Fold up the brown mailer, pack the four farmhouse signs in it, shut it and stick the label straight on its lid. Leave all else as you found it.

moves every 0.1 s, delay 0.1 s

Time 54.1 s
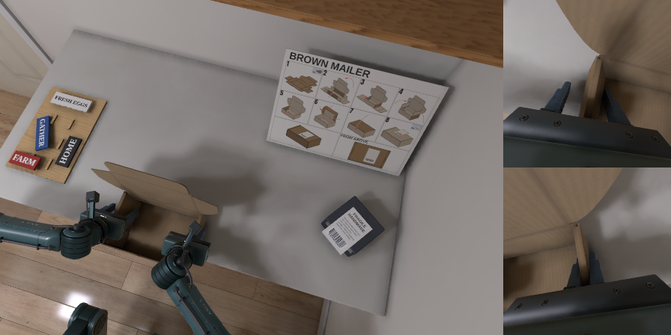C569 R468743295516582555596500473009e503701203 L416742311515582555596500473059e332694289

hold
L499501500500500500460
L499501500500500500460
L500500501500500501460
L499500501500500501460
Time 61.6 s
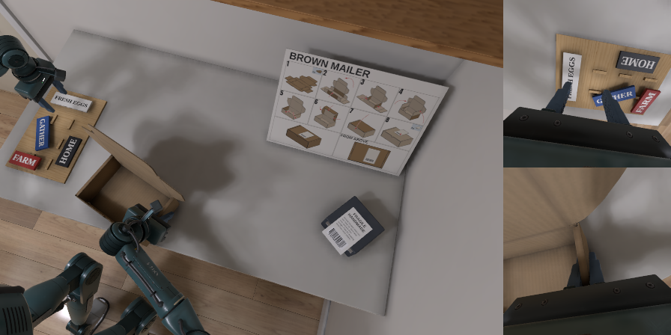C569 R445743309532582547583500445009e476704224 L360724392500600499466499406057e303683342

L500503524501496501500
hold
hold
hold
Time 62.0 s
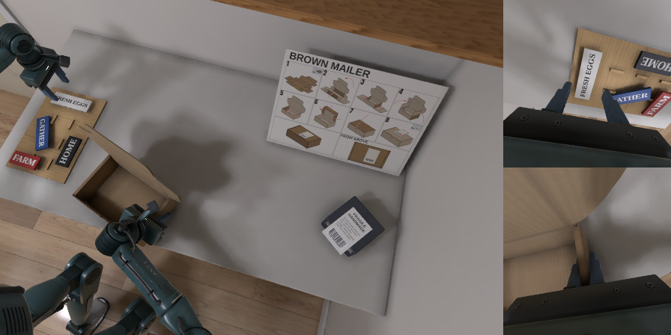C569 R443743308532582547583500444009e476704226 L359725400500600499471499404057e314683342

L502520500
L503539500
R500501501 L502542501e496517501
L501532500e497510500
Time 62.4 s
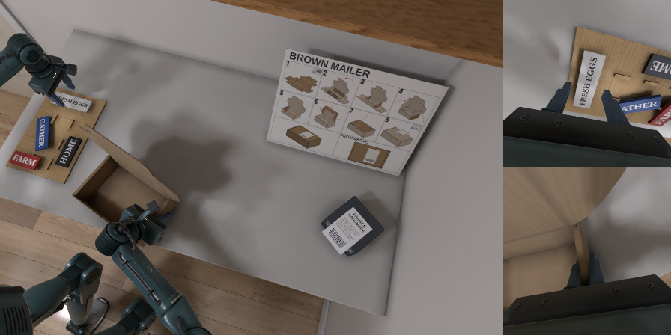C569 R443743308532582547583500444009e476704226 L360736400500600500471499404057e313687343

L500518500e498507499
hold
hold
L500500500
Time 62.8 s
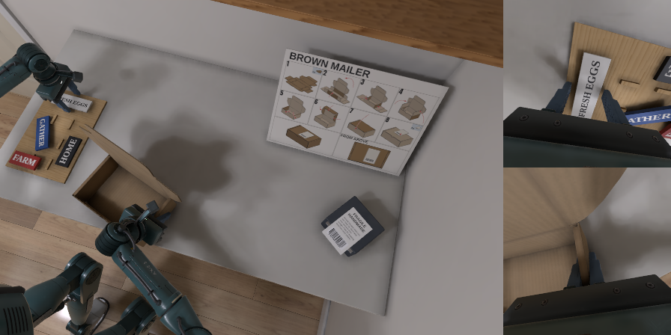C569 R443743308532582547583500444009e476705226 L360742401500600500471500404057e312690343

L500500500500500500460
L500500500500500500460
L500500500500500500460
L500500500500500500460
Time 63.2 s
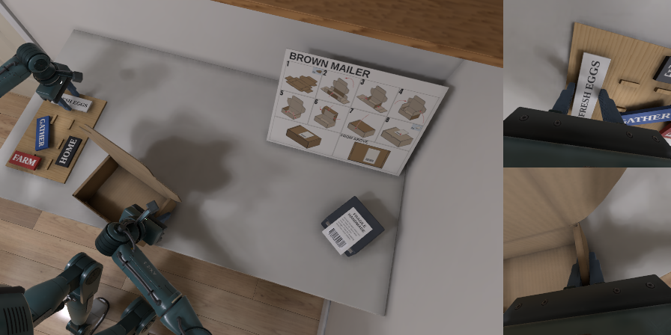C569 R443743308532582547583500444009e476705226 L360742401500600500471500404042e312690343

L500501500500500500490
L500501500500500500490
L500497500500500500490
L500478499
L501460495500501500500
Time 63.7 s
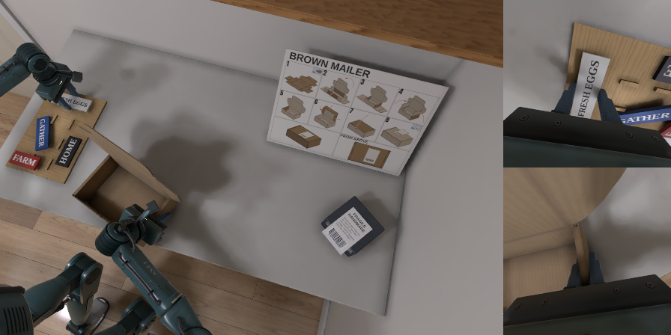C569 R443743308532582547583500444009e476705226 L360741400500600500471500404041e312690343

L503461477500504500500
L504474459500507500500
L504483447500509500500e464495497
L505489441499510500500e470495496
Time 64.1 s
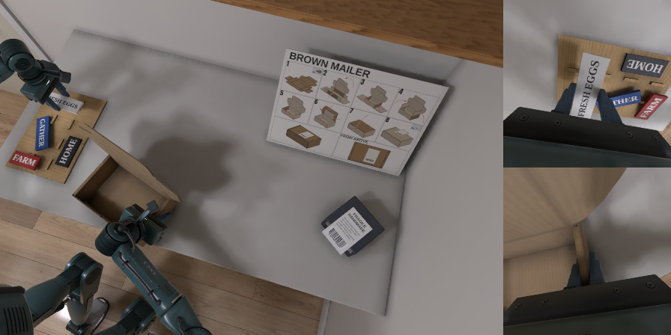C569 R443743308532582547583500444009e476705226 L361727388500600501464501407041e304685342

L506493437498510500500
L506494436498510500500
L510492438499510500500
L516494440499509500500
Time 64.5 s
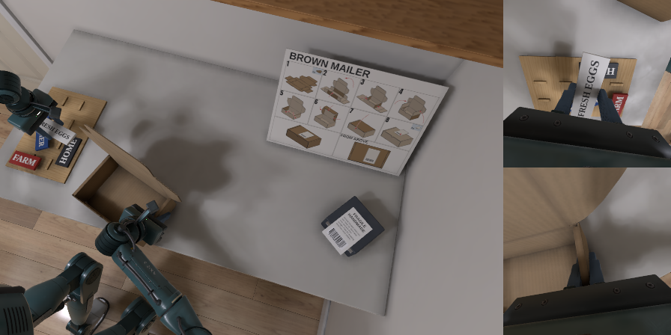C569 R443743308532582547583500444009e476705226 L364723362500600501451501413041e293684340

L528496446499507500500
L541498453499504500500e537495506
L550500460e548493505
L553500464e552495502
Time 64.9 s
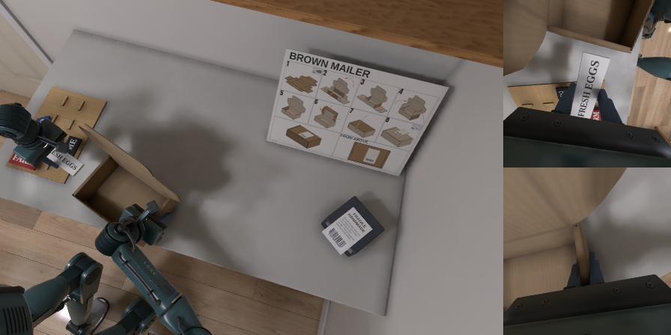C569 R443743308532582547583500444009e476705226 L377721339500600501443500418041e301683342

L553501466e553497498
L552502467e555496493
Re501498499 L548511470e549501491
L540522477e539508491
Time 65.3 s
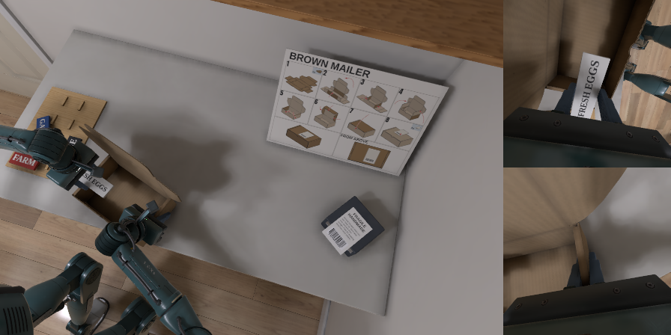C569 R443743308532582547583500444009e476705226 L400722324499600500443500418041e324680341

L526536487e524515494
L512545494
L502542499
L500534500
